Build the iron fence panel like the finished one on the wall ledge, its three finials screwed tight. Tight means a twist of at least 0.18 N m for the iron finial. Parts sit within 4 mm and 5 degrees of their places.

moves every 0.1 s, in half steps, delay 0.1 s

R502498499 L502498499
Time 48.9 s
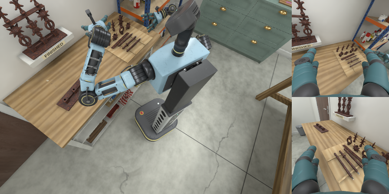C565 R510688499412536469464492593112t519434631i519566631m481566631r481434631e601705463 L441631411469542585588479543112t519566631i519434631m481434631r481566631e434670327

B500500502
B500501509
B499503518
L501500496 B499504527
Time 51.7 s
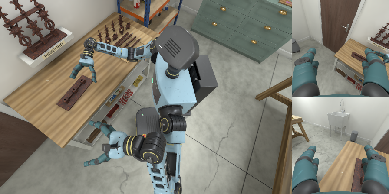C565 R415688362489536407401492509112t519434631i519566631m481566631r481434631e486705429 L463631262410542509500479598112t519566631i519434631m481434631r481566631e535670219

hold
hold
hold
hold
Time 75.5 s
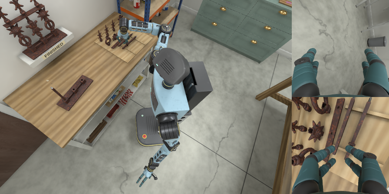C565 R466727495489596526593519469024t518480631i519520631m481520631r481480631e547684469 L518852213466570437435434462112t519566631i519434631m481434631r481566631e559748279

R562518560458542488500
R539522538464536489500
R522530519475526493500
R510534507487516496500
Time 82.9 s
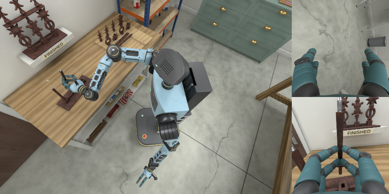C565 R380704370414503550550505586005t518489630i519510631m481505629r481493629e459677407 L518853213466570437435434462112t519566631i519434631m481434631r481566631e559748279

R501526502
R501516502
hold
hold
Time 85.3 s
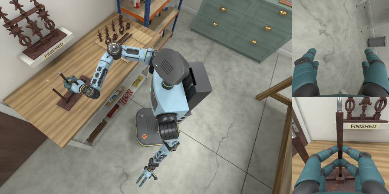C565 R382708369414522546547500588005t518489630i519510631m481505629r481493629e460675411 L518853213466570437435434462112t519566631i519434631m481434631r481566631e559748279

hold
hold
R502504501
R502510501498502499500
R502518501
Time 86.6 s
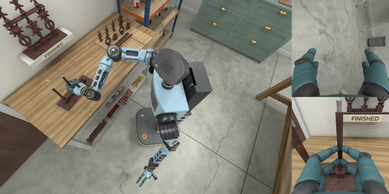C565 R382718369415524547548500588005t518489630i519510631m481505629r481493629e459680409 L518853213466570437435434462112t519566631i519434631m481434631r481566631e559748279

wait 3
R502498501t500512495i500479488m500481488r500518489
Rt501500500i500501500m500499500r500499500
Rt500498500i500502500m500502500r500498500
Rt500496500i500504500m500504500r500495500
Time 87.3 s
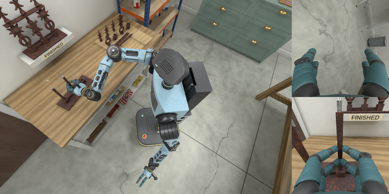C565 R382718369415524547548500588008t519487631i519512631m481506629r481493629e459680409 L518853213466570437435434462112t519566631i519434631m481434631r481566631e559748279

Rt500491500i500509500m500511501r500491501
Rt500491500i500509499m500512501r500490501
Rt500496500i500506499m500510501r500491501
Ri500502500m500506501r500494501
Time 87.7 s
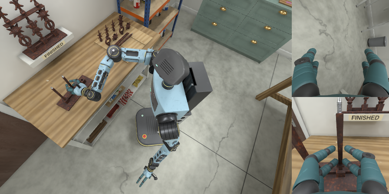C565 R382718369415524547548500588025t519479631i519520631m481516630r481484630e459680409 L518853213466570437435434462112t519566631i519434631m481434631r481566631e559748279

R512496495
R529490486m500502501
R546486478498502499500e500486487
R553484474494506498500m500501500e501478484
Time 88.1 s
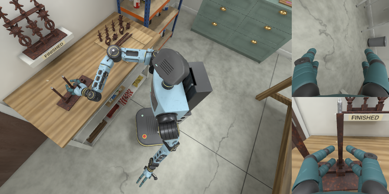C565 R385717367415524547548500588026t519479631i519521631m481520631r481480631e459679408 L518853213466570437435434462112t519566631i519434631m481434631r481566631e559748279

R551488482486514498500e500478477
R541498495472524496500
R532510520462534495500t500501500i500496499m500496499r500502500
R527522543454540495500t500504499i500491497m500491497r500507498
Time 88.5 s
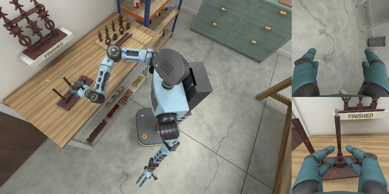C565 R392716365419529551555507583025t519479631i519521631m481521631r481480631e459677406 L518853213466570437435434462112t519566631i519434631m481434631r481566631e559748279

R527532572450544494500t500501500i500497499m500497500r500502500
R531538601448546493500t500499501i500503501m500503501r500498501
R539538624450544492500
R546536642452542492500
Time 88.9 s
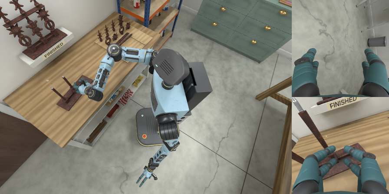C565 R397722376433547557572525564021t519480631i519518631m481518631r481481631e461681417 L518853213466570437435434462112t519566631i519434631m481434631r481566631e559748279

R552530650457538492500
R555526655459536492500
R559520657463532491500
R563516656465530492500
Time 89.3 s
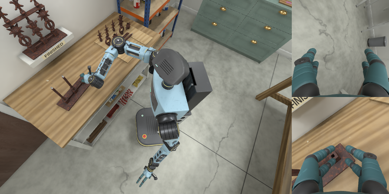C565 R405727399447563556584535541024t519480631i519520631m481520631r481480631e469683439 L518853213466570437435434462112t519566631i519434631m481434631r481566631e559748279

R567510655467530492500
R569506656469528491500
R572502654471526492500
R572498652471526492500
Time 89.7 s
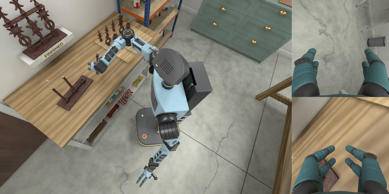C565 R415729423458575551591537521025t519480631i519520631m481520631r481480631e486683458 L518852213466570437435434462112t519566631i519434631m481434631r481566631e559748279

R575496651473526492500
R577494649473524492500
R579492650476524491500
R580490648476524491500
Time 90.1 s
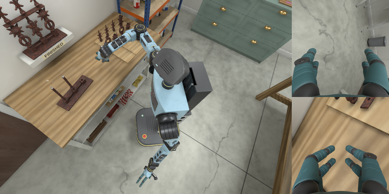C565 R427729447468584543594534503025t519480631i519520631m481520631r481480631e508682469 L518852213466570437435434462112t519566631i519434631m481434631r481566631e559748279

R582488647476524491500
R583486645476524491500e613500514
R585486643476526491500e600504508
R585486643474526490500e584506499
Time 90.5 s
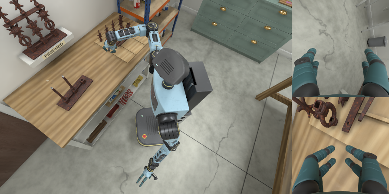C565 R439728470477591535595529486025t519480631i519520631m481520631r481480631e527682472 L518852213466570437435434462112t519566631i519434631m481434631r481566631e559749280

R588488642474528490500e568508495
R588490642472528490500
R588496640470532489500
R588504636467536486500
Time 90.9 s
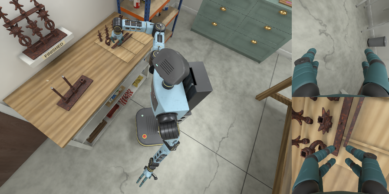C565 R453726492487596523593520468025t519480631i519520631m481520631r481480631e536683472 L518852213466570437435434462112t519566631i519434631m481434631r481566631e559749280

R576514618465538486500
R558524586467536486500
R537534552474530488500
R519542526484520491500
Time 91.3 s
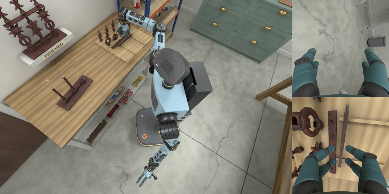C565 R465729510496600505585506448025t519480631i519520631m481520631r481480631e533682472 L518852213466570437435434462112t519566631i519434631m481434631r481566631e559749280

R507538510
R503526503
hold
hold
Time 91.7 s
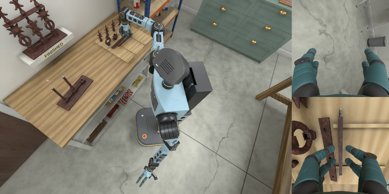C565 R466735512500600500582500443025t519480631i519520631m481520631r481480631e532682472 L518852213466570437435434462112t519566631i519434631m481434631r481566631e559749280

hold
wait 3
R499498496
hold
R499498496
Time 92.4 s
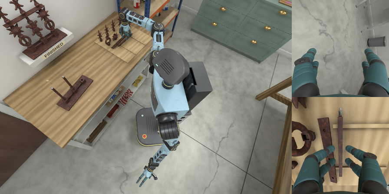C565 R466735512500600500582500443025t519480631i519520631m481520631r481480631e532682472 L518852213466570437435434462112t519566631i519434631m481434631r481566631e559749280

hold
hold
R506510493
R509520492
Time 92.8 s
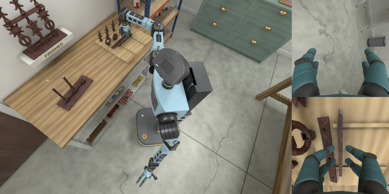C565 R466735512500600500582500443025t519480631i519520631m481520631r481480631e532682472 L518852213466570437435434462112t519566631i519434631m481434631r481566631e559749280

R509526492
R506526493
R503524497
R503522497
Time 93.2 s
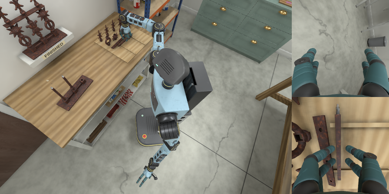C565 R467740511500600500582500443025t519480631i519520631m481520631r481480631e533683472 L518852213466570437435434462112t519566631i519434631m481434631r481566631e559749280

R504516495
R506512493
hold
hold
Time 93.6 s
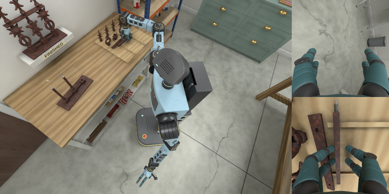C565 R468742510500600500582500443025t519479631i519520631m481520631r481479631e534683472 L518852213466570437435434462112t519566631i519434631m481434631r481566631e559749280

hold
Rt500506500i500494500m500495500r500506500
hold
Rt500501500i500494500m500495500
Ri500494500m500495500r500499500
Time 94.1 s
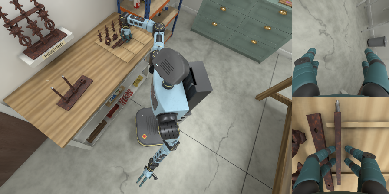C565 R468742510500600500582500443016t519484632i519516631m481516631r481483631e534683472 L518852213466570437435434462112t519566631i519434631m481434631r481566631e559749280

R502498499i500494500m500495500
Ri500494500m500495500
Ri500494500m500495500
Ri500499500m500495500
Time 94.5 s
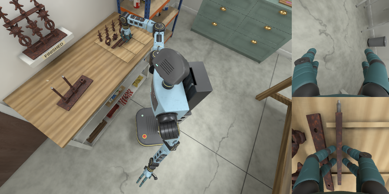C565 R468742510500600500582500443012t519482631i519510632m481511631r481482631e534683472 L518852213466570437435434462112t519566631i519434631m481434631r481566631e559749280

Ri500500499m500495500
Rt500502499i500497499m500499499r500502499
Rt500512495i500482491m500485492r500518493
Rt500522490i500469481m500471481r500532483
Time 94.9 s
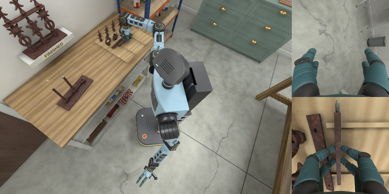C565 R468742511500600500582500443009t519482631i519508631m481508631r481482631e534683472 L518852213466570437435434462112t519566631i519434631m481434631r481566631e559749280

Rt500527485i500462470m500464471r500540474
Rt500526486i500463471m500464472r500538475
Rm500465472
Rt500525487
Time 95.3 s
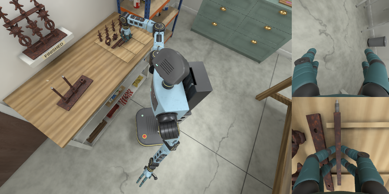C565 R468742511500600500582500443005t519485630i519506631m481506630r481485630e534683472 L518852213466570437435434462112t519566631i519434631m481434631r481566631e559749280

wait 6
R501478498
R501460496
R501452496504498501500e505504497
R500454494510492503500
R492464485521482508500
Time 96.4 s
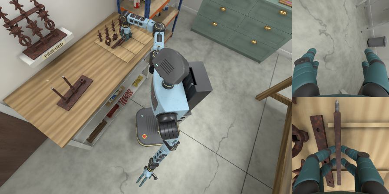C565 R468737510499600501582501443005t519485630i519506631m481506630r481485630e535683472 L518852213466570437435434462112t519566631i519434631m481434631r481566631e559749280

R481474474532474511500
R465478456541468516500
R449478437547464518500
R431474415548462520500
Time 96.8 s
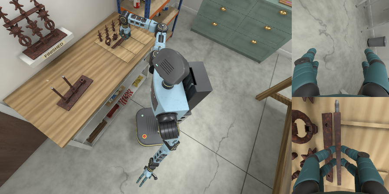C565 R464734507492598518589515456005t519485630i519506631m481506630r481485630e541683471 L518852213466570437435434462112t519566631i519434631m481434631r481566631e559749280

R419470399548460520500i500463470m500465473e499498502
R410468386548462520500e478500504 Le495496496
R404466378547464518500e454500508
R401464373543466517500e433498508
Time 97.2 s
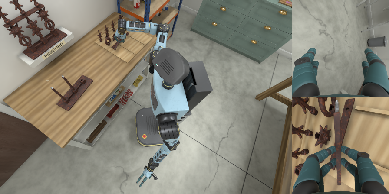C565 R451729492477588540593533482005t519485630i519506630m481506630r481485630e539682471 L518852213466570437435434462112t519566631i519434631m481434631r481566631e559748280

R402464372541468516500
R404462370539470516500
R406462371539472516500
R409462369538472513500
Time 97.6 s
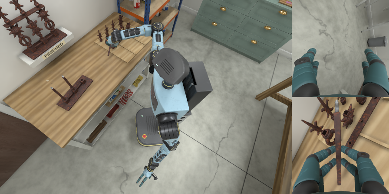C565 R435723473462575554591541506005t519485630i519506631m481506630r481485630e524682472 L518852213466570437435434462112t519566631i519434631m481434631r481566631e559748280

R411462368538472513500
R414462365538474513500
R417462363538474513500
R421462363536474511500e367502443
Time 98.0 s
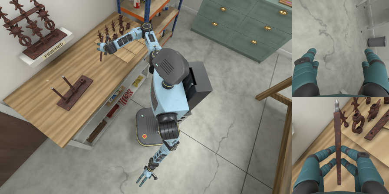C565 R420718453449560562586543528005t519485630i519506631m481506630r481485630e503683468 L518852213466570437435434462112t519566631i519434631m481434631r481566631e559748280

R423462363536474511500
R426460362538474511500
R430460361541472510500
R433462358543472510500
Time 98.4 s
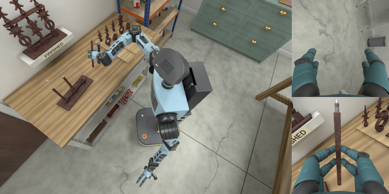C565 R407712432438544565578540548005t519485630i519506630m481506630r481485630e484683456 L518852213466570437435434462112t519566631i519434631m481434631r481566631e559748280

R437462357545470509500
R444464357547468510500t500524488i500462469
R451468361552464509500
R463476377552464507500
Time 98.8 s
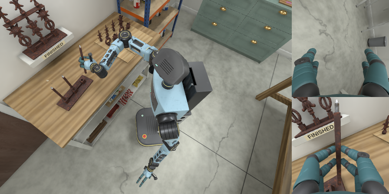C565 R397706410426525563567528568005t519485630i519506630m481506630r481485630e470683441 L518853213466570437435434462112t519566631i519434631m481434631r481566631e559748280

R474486397552462507500
R483494429548466506500
R492504456541470503500e494488486
R498520479529480502500
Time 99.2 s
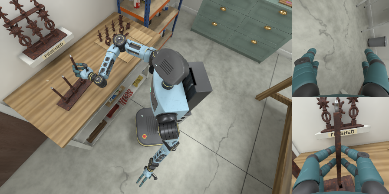C565 R392703393415506552552509585005t519485630i519506630m481506630r481485630e466681434 L518853213466570437435434462112t519566631i519434631m481434631r481566631e559748280

R500530492516488501500
R501526498
R502516501
hold
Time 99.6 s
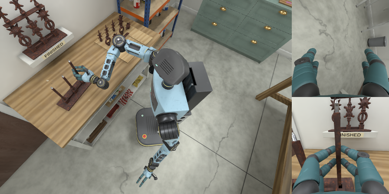C565 R391707391411501546546500589005t519485630i519506630m481506630r481485630e466682433 L518853213466570437435434462112t519566631i519434631m481434631r481566631e559748280

hold
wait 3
R503498503
hold
hold
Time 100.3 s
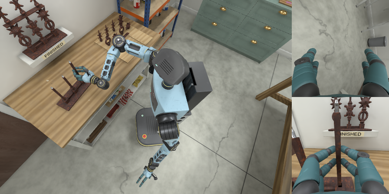C565 R391708392411501546546500589005t519485630i519506630m481506630r481485630e466682434 L518853213466570437435434462112t519566631i519434631m481434631r481566631e559748280

hold
hold
R501504502
R503512503500498500500
R503518503
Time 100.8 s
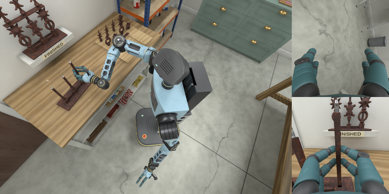C565 R391709392411501546546500589005t519485630i519506630m481506630r481485630e466682434 L518853213466570437435434462112t519566631i519434631m481434631r481566631e559748280

R503524503i500462468
R501530502
R502536501
R502538501
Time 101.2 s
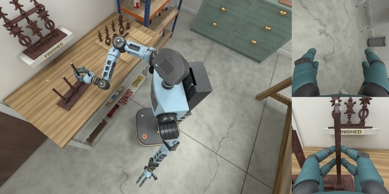C565 R391713392411501545545500589005t519485630i519506630m481506630r481485630e466684434 L518853213466570437435434462112t519566631i519434631m481434631r481566631e559748280

R502538501
R502528501
hold
hold
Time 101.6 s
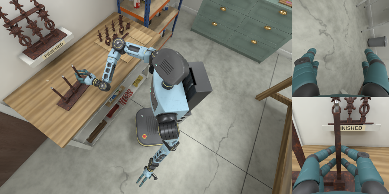C565 R391718392411501545545500589005t519485630i519506630m481506630r481485630e466687432 L518853213466570437435434462112t519566631i519434631m481434631r481566631e559748280

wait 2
Rt500519492i500469477m500472482r500530483
Rt500506498i500488494m500490495r500511496
Rt500499500i500501500m500501500r500499500
Rt500497500i500503500m500503500r500497500
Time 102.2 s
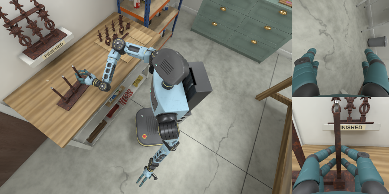C565 R391719392411501545545500589007t519483630i519506631m481507630r481484631e466687432 L518853213466570437435434462112t519566631i519434631m481434631r481566631e559748280

Rt500496500i500505500m500505500r500496500
Rt500489500i500518500m500518500r500490500
Rt500491500m500516500r500492500
Rt500498500i500512500m500511500r500496500
